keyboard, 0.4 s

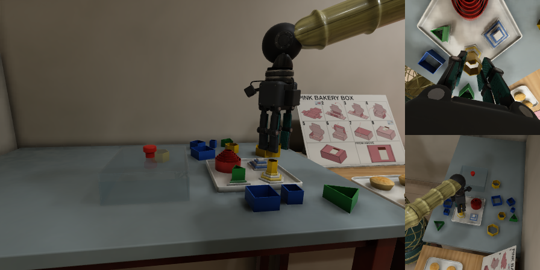R 181 129 518, 1 100 0, 79 -1 61, 34. Camera 233, 0 21 98, 100 -1 0

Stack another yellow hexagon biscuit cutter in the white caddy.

> f14 s1 x3
